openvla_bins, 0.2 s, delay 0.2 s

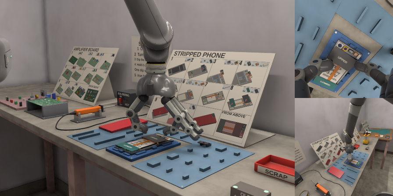R 23 102 918, -1 98 17, 95 6 -29, 44, tips 0 -35 158, 30 123 158, 0 33 160, -30 122 159. Base. Camera 308, 0 -98 -19

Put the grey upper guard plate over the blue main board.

128 128 128 129 66 116 75 128 128 128 128 128 128 128 128 128 128 128 128 128 128 128
